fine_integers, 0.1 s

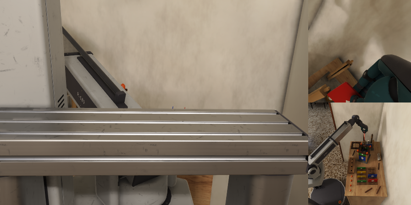R 706 353 1211, -4 -11 -99, 100 -6 -3, 0, tips 16 40 121, 21 54 120, 6 53 123, -8 30 72, -17 30 64. Base. Camera -527 5 1492, 94 -6 -33, -5 -100 3
70588,35337,121091,22444,21088,-1632,0,1585,3983,12141,2148,5435,12047,613,5291,12278,-784,2980,7177,-1657,3049,6354,0,0,0

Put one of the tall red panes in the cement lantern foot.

70896,35376,120789,22447,21087,-1627,0,1638,4949,11712,2114,5071,11954,564,4738,12011,-811,2989,7114,-1564,3070,6381,-8,21,1
